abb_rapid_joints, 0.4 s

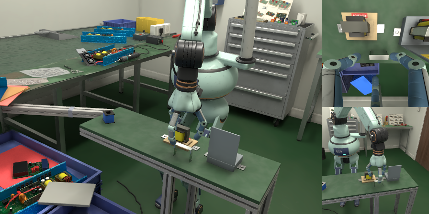R joints -33 51 73 -5 49 -34, 500 336 85, 0 0 -100, 35 94 0, 77, tips 0 -46 147, 40 23 147, -41 23 147. Torso joints 274. Base. Camera 1164 827 525, -69 -61 -39, -68 73 6
MoveAbsJ [-32.5,51.2,72.9,-5.5,49.3,-33.7], vmax, fine, tool0;
g_MoveTo 77.1;
Set_thumb [0.0,-46.3,146.8];
Set_index [40.3,23.1,146.9];
Set_middle [-40.7,23.3,147.1];
Set_torso [273.8];
Set_base [0.0,0.0,0.0];

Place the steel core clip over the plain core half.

MoveAbsJ [-32.8,55.5,66.4,-5.3,51.1,-33.8], vmax, fine, tool0;
g_MoveTo 77.7;
Set_thumb [0.0,-46.6,146.8];
Set_index [40.7,23.3,147.0];
Set_middle [-41.1,23.4,147.1];
Set_base [-0.3,0.0,0.0];
